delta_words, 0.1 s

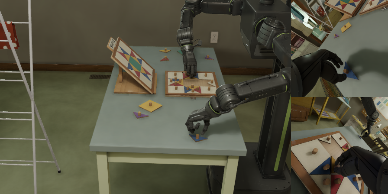R 232 767 1632, 0 100 1, 19 1 -98, 6, tips 12 31 105, 20 48 105, 5 51 105, -8 34 53, -18 33 48. L 198 758 1117, 0 100 0, 89 0 -45, 24, tips 12 -21 104, 20 -58 105, 6 -58 105, -8 -33 56, -18 -33 50. Base. Camera 797, 0 48 88, 100 0 0

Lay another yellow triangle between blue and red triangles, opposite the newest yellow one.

R left 1 down 2 away 3 close 3t500502499i500499500m500499500r500500500l500500500 L open 1t500500500i500500500m500500500r500500500l500500500 B500500500
